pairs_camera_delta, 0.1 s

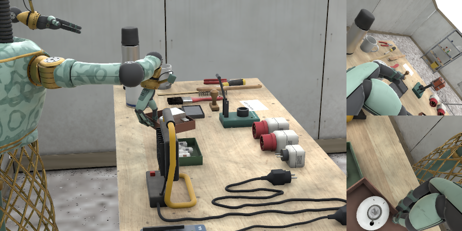R -65 24 1843, 37 81 45, -78 54 -32, 0, tips 13 33 104, 18 42 104, 4 43 105. L -365 -309 2012, 77 30 -56, -57 -4 -82, 81, tips 13 10 103, 18 -89 104, 3 -89 105. Camera 718, -2 -94 -33

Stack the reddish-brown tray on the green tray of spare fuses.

R: position x=+8 y=+7 z=-22 rotation rx=+0.2 ry=+7.3 rz=+1.9 thumb thumb_x=+5 thumb_y=+34 thumb_z=-21 index index_x=-2 index_y=-20 index_z=-12 middle middle_x=+1 middle_y=-15 middle_z=-9 | L: position x=+0 y=+0 z=+0 rotation rx=+0.0 ry=+0.0 rz=-0.1
